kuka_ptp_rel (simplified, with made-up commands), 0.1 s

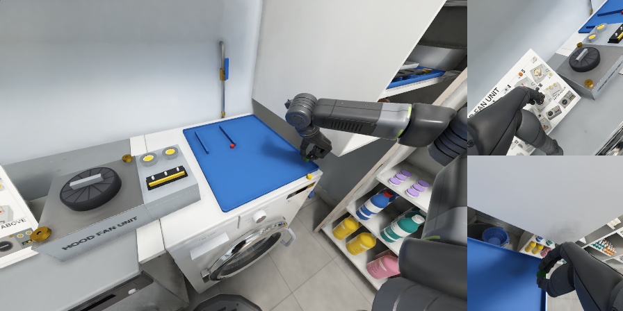R joints 131 62 -127 103 77 -106 135, 445 -454 64, 0 0 -100, -20 -98 0, 12, tips 15 32 124, 23 59 126, 7 60 125, -10 42 58, -22 41 52. L joints 125 100 -76 124 97 -92 20, 331 421 205, 0 0 -100, -100 9 0, 96, tips 15 12 123, 21 -106 124, 4 -106 125, -13 -107 122, -28 -104 102. Torso joints 204. Base. Head -20 35. Camera 141 -30 446, 69 -28 -67, -34 -94 5

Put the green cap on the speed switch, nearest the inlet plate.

R: PTP_REL {A1 -0.28, A2 -1.54, A3 1.41, A4 2.49, A5 0.53, A6 -0.13, A7 0.46}
R: GRIP(0.0)
